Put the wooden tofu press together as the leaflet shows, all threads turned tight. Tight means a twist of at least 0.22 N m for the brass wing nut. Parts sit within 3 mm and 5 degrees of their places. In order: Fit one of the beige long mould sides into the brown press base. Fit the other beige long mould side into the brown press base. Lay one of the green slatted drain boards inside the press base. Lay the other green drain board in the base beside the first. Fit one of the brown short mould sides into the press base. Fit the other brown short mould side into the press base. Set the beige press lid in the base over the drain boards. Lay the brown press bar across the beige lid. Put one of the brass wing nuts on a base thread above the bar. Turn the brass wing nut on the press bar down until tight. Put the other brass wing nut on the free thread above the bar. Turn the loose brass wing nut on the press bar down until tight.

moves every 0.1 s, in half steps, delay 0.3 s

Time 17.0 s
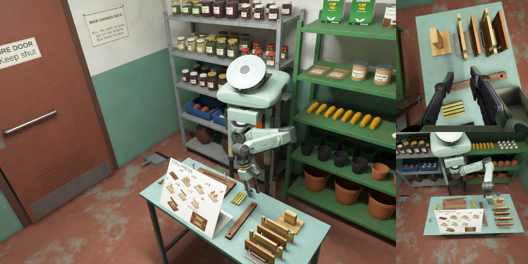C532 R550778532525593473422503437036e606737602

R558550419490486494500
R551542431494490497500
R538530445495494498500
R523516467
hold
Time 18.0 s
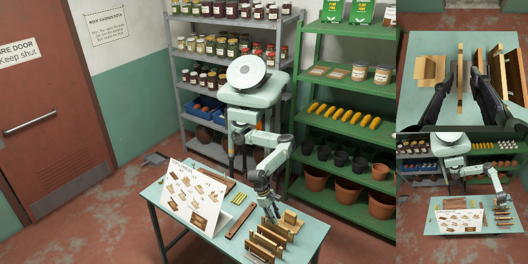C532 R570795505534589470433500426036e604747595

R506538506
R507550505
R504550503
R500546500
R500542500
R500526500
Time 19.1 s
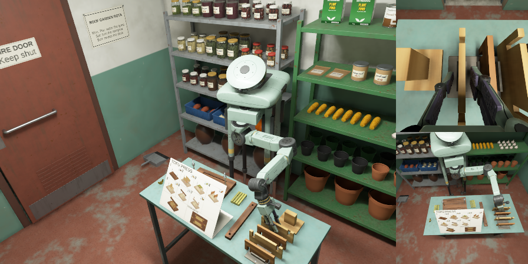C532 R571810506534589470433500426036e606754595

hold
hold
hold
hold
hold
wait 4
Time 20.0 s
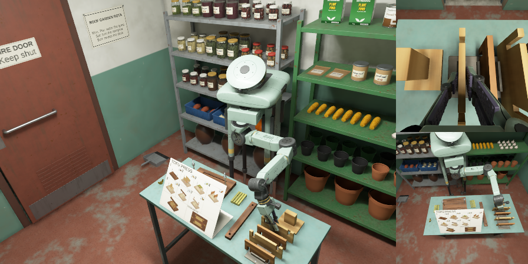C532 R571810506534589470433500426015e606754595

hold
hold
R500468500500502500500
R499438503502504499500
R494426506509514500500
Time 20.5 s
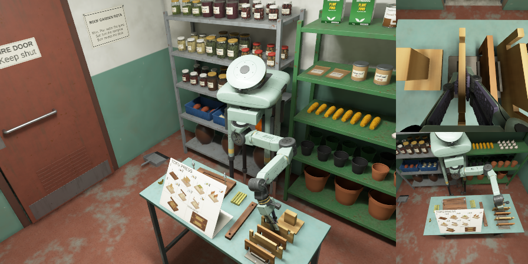C532 R571810506534589470433500426012e606754595

R491438509515526498500
R486442512518534499500
R483446519518534499500
R479452523518534499500
R472456527518536499500
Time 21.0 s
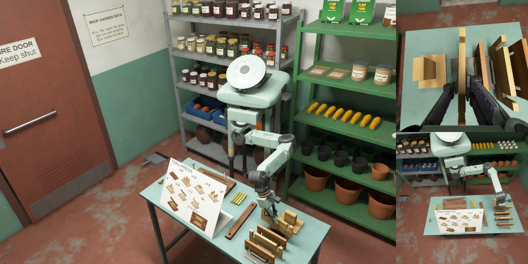C532 R570797507531591472426505433011e605747596

R469464531518534499500
R467466535516534500500
R464472538516536500500
R462476539514536501500
R461482538515534503500e499502498
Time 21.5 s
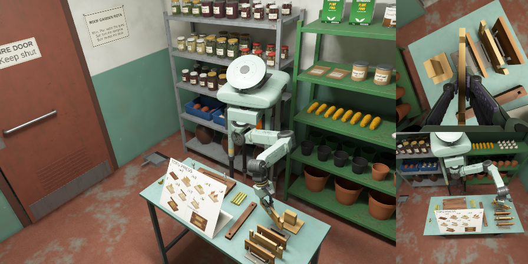C532 R564784513523595478409514462011e604741597

R461484540515536503500
R459488541514536504500
R459492541514536504500
R459494541512536505500
R459496541512536505500
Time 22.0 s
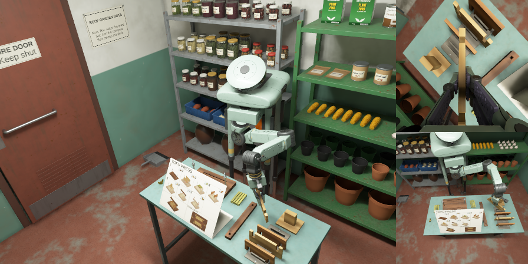C532 R554779524516597484401515495011e604740598

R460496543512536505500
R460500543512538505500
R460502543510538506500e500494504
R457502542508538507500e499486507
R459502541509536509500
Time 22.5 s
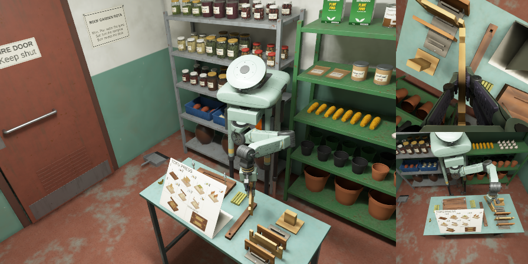C532 R543777535508599491405511529011e604741597

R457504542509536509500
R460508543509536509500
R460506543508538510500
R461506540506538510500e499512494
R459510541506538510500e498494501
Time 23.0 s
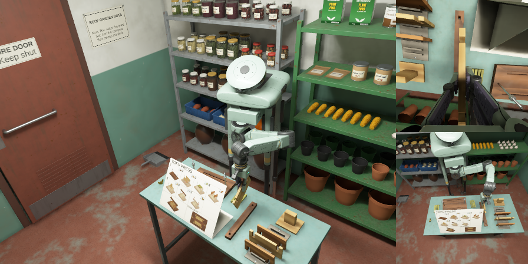C532 R532778546500600497420502560011e604741597

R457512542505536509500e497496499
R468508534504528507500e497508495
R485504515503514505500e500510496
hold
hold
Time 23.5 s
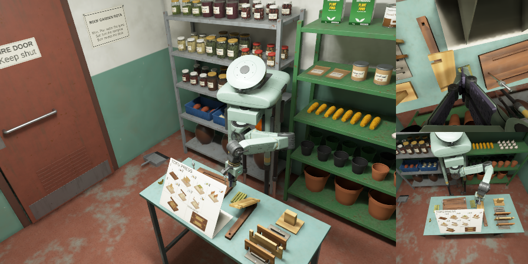C532 R522780557492600504445492583000e603743596

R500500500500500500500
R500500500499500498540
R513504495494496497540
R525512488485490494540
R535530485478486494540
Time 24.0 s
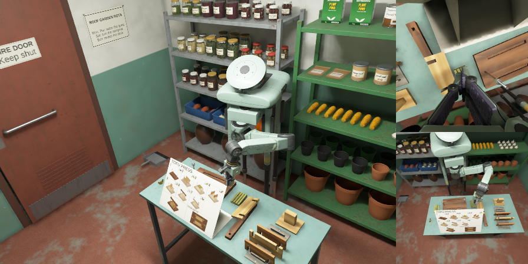C532 R520781559490599506451490586000e603744596

R537550484473482492540
R535562485471480493540
R532564484469480494540
R529562486469482494540
R527560487469482494540
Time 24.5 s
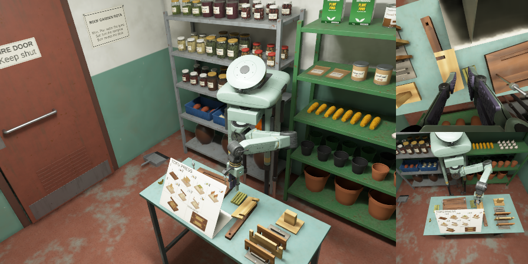C532 R525785557494600493444502583025e609744601

R524554489475486496540
R518542492481490499535
R510526497
hold
R500500500500500500500
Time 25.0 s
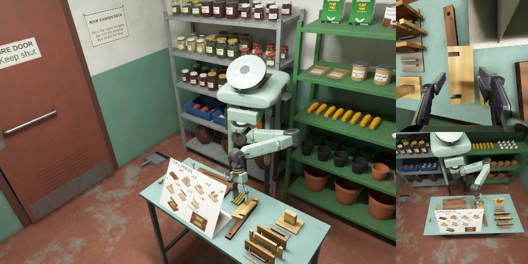C532 R534803553504594465431528567074e615746607

hold
R499502498
R498514492499498498500
R495528487
R496536484
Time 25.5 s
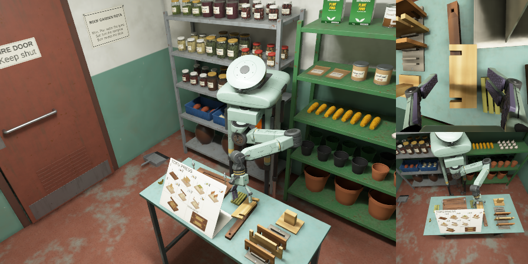C532 R535806552504592461430531564100e617747608

R500538484
R503536485
R503534485
R501522490
hold
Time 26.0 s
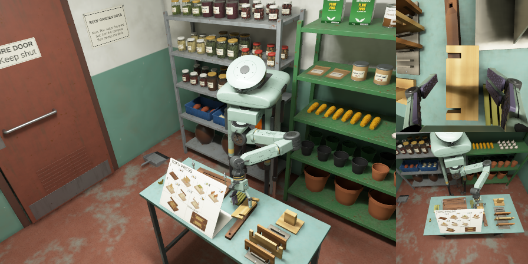C532 R534814549506592460429532563100e615750605

R500500500
R500500500500500500460
R500500500500500500460
R500500500500500500460
R500500500500500500460
R500500500500500500460
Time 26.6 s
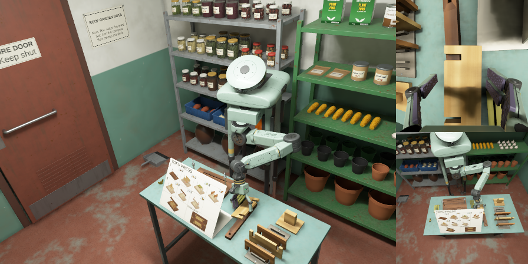C532 R535818547506592460429532563100e615753604

R500500500500500500460
R500500500500500500490
R500500500500500500490
R500500500500500500490
hold
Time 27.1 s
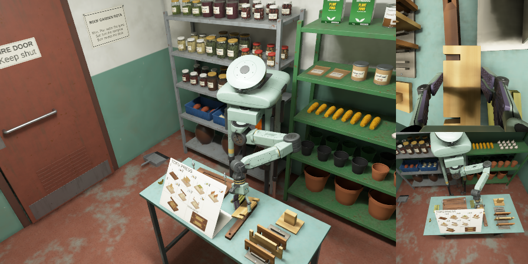C532 R535818547505592460429532563078e615753604

hold
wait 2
R500472500
R500446500500498500500
R502450499498488508500
R503470496496478518500
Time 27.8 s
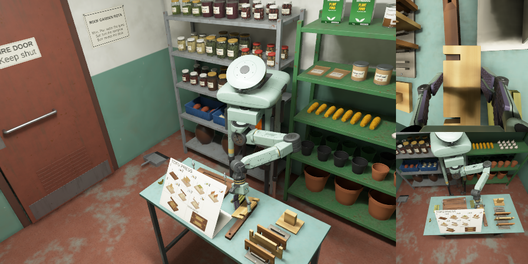C532 R535817547505592461429531563077e615753604

R505484493495474524500
R505488493494472526500
R506492494494472526500
R505492493497472527500
R506494490497470527500
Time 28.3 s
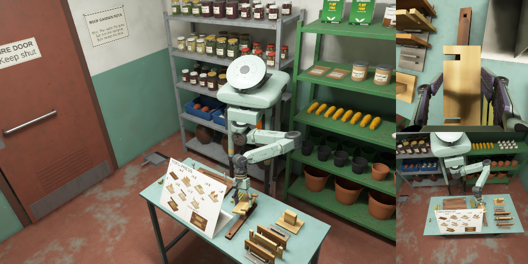C532 R535808546500591458417523551077e617751607

R509494491499470526500
R507494492499472528500
R507494492499472528500
R509496491499472528500
R507496492499472528500
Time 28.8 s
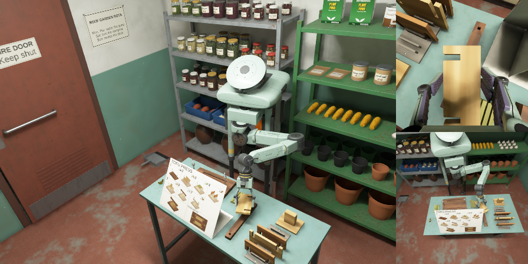C532 R537806544489588454403502526077e623758613

R509494491499472528500
R509494491500472530500
R509496491503474530500
R506496490503474530500
R506496490503474530500
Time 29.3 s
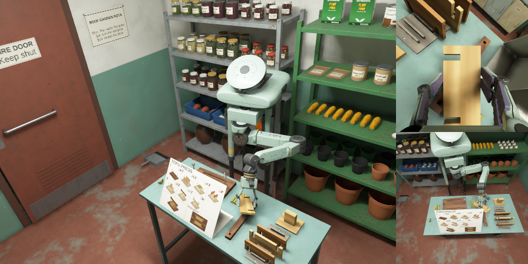C532 R539805542480585451402479503077e627766618

R507496492505474529500
R509496491505474529500
R509496491506474531500
R509498491506474531500
R509498491508476530500
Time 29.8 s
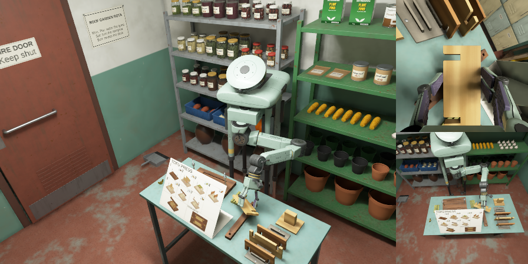C532 R540804539470580447414454479077e630776623

R509496491508476530500
R507496492508478530500
R506498494505486520500
hold
hold
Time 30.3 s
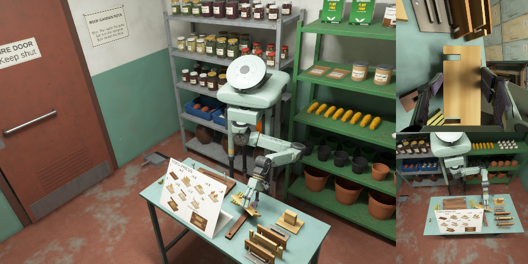C532 R543803536460573444440433456077e631786628

hold
R503500496504492511500
R505498493507482526500
R508498489511478533500
R509498491511478533500
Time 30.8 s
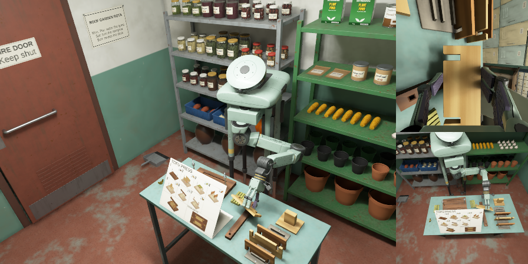C532 R543803536458571443446430453077e631790629

R509498491511478533500
R509498491511480533500
R509498491511482533500
R509498491511480533500
R509500491513480532500
